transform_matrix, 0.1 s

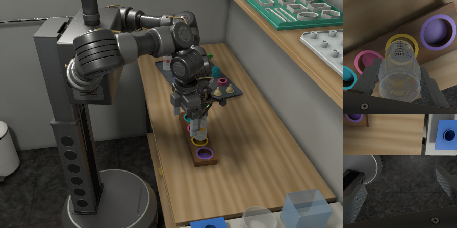R 420 -410 1178, 0 0 -100, 44 -90 0, 110. L 496 -105 924, 0 0 -100, -45 -89 0, 56. Base. Camera 406 -1261 1855, -3 80 -61, 100 4 1
right matrix: 0.896 0.445 0.001 0.420 0.445 -0.896 0.003 -0.410 0.002 -0.002 -1.000 1.178; gripper: 0.110
left matrix: 0.894 -0.448 -0.003 0.496 -0.448 -0.894 0.004 -0.105 -0.004 -0.002 -1.000 0.924; gripper: 0.056
base: 0.000 0.000 0.000

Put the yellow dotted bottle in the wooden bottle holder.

right matrix: 0.896 0.445 0.001 0.420 0.445 -0.896 0.003 -0.409 0.002 -0.002 -1.000 1.178
left matrix: 0.894 -0.448 -0.001 0.496 -0.448 -0.894 0.000 -0.108 -0.001 0.000 -1.000 0.924; gripper: 0.051
